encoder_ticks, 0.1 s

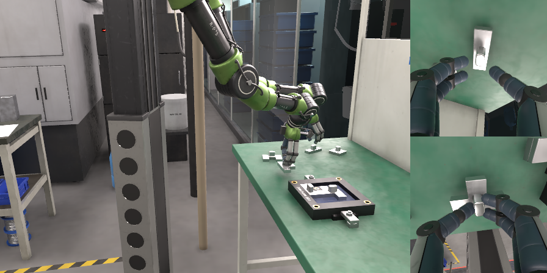R joints -45 27 49 38 -71 109, 403 188 58, -14 -13 -98, 31 -95 8, 8, tips 0 -12 144, 12 12 146, -12 12 146. L joints 20 15 67 -39 -83 -59, 539 461 65, 26 12 -96, -63 78 -8, 29, tips 0 24 145, 12 -22 147, -12 -22 146. Torso joints 841. Base. Camera 310 -1100 549, -17 94 -29, 99 17 -2
1540,2356,2600,2477,1246,3290,8,0,-12,144,12,12,146,-12,12,146,2271,2223,2805,1607,1100,1375,29,0,24,145,12,-22,147,-12,-22,146,841,0,0,2048

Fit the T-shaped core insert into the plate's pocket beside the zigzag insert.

1540,2342,2660,2468,1208,3320,0,0,15,127,12,-10,135,-12,-11,135,2271,2224,2804,1607,1101,1376,29,0,24,145,12,-22,147,-12,-22,147,841,0,0,2048
